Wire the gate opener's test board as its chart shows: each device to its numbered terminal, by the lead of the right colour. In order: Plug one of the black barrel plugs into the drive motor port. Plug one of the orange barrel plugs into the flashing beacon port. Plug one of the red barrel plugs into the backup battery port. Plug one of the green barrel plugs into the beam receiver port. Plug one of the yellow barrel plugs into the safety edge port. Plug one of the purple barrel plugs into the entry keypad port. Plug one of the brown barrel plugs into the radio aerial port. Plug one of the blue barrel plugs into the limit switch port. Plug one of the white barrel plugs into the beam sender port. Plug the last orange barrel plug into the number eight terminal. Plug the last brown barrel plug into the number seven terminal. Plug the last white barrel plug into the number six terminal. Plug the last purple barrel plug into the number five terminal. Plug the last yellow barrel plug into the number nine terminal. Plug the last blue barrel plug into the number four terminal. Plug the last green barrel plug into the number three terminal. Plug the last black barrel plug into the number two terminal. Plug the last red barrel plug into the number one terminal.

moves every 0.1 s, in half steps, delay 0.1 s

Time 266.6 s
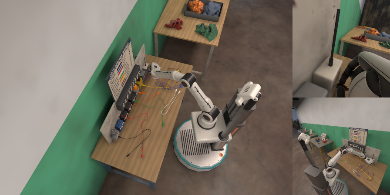C560 R484945587464589526532486594000t523552655i526580657m509564589r485561579l468559572e567840479

R500498498t500500499i500499500l500500501
Rt500499500i500501500l500500501
R500498498t500498500i500502500l501500500
R505500497t500498500i500503500l501500500
R511502496t500497500i500503500
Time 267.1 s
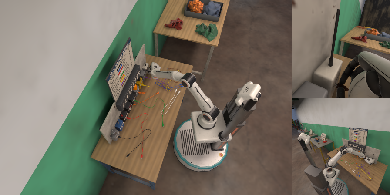C560 R484945587464589526532485594001t523550654i526581657m509564589r485561579l468559572e567840479

R515504495t500495500i499507500m500499506r500498505l501498503
R513502495t501496500i499505500m500499508l501497505
Rt501499500i499503500m500499508r500497510l501497508
R505498497m499500508r500499506l501500505
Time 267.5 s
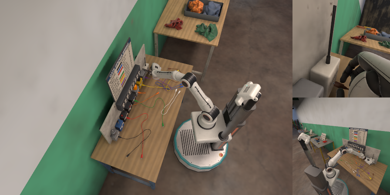C560 R486946587464589526532485594008t524546654i526587657m509563594r485559583l469557575e568839479

Rm499499508l501500503
R502498498m500499505r500500503l501500502
Rt500503500i500497500m500500504r500499505l501499504
Rt500505500i500495500
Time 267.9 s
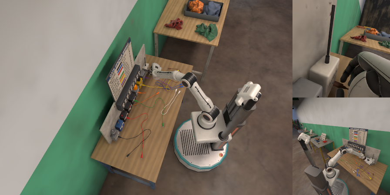C560 R487946587464589526532485594007t524546654i525588657m509561604r485558589l469556581e568839479

Ri500495500
Rt500503500i501494499
Rt500497500i501494500
Rt500499499i500498499
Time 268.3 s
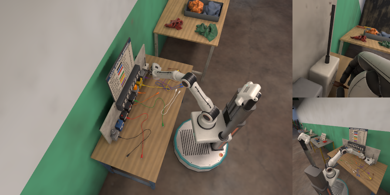C560 R487946587464589526532485594001t524550655i525583657m509562605r486557593l470555584e568839479

Rt501504498i501497498m500500497r500500498l500500498
Rt501509497i501495496m500499495r500500496l501501496
Rt501509496i501493496r500500496
Rt501509497i501492496m500500495r500500496l501501496
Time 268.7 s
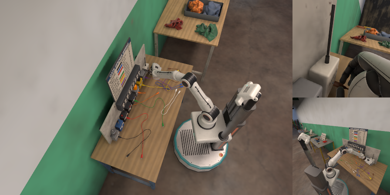C560 R487946587464589526532486594000t525550654i526581656m509562603r486557591l470556582e568839479

Rm500500495r500501496l501501497
Rr500501496l501501497
Rm500500496r500501496l500501497
Rm500500496r500501496l500501497
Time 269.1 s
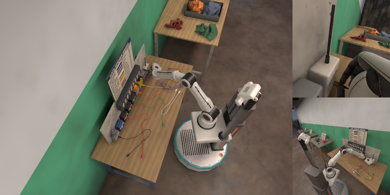C560 R487946587464589526532485594000t524551654i526581656m509561597r486558586l470557578e568839479

hold
Rm500501496r500501496l500501497
hold
hold
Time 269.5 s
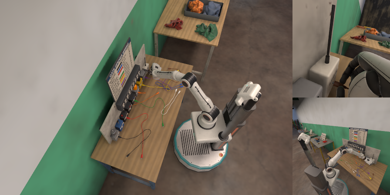C560 R487946587464589526532485594000t524551654i526581656m509562592r486559582l469558574e568839479

Rt502512494i503488494m500501499r499502499
Rt502515493i503486493
R498496500i502485492m500501499
R494496499t502515493i502485492r500501499
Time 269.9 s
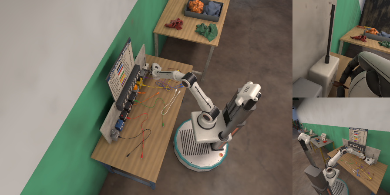C560 R487946587464589526532486594000t525552654i527581656m509563590r486560580l469559573e568839479

R492496500
R487496502
R484496501
R482496500
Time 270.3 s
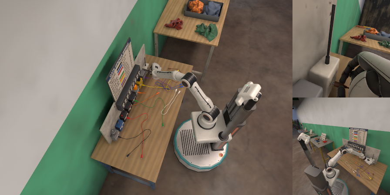C560 R487946587464589526532486593000t523553653i527581656m509564589r486561580l469559573e568840479

R482496500
R482496500
hold
hold
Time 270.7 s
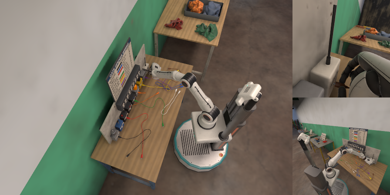C560 R486946587464589526533486593000t521553653i527580656m509564589r486561580l469559573e567840480

hold
R484496497
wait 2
R483496494
R483494494
hold
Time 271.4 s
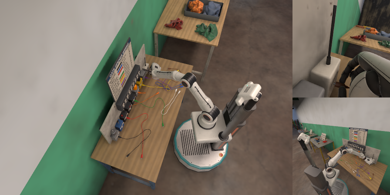C560 R486946587463589526533486593000t520553653i527581656m509564589r486561580l469559573e567840479

hold
R483498494
R483500494
R484500497
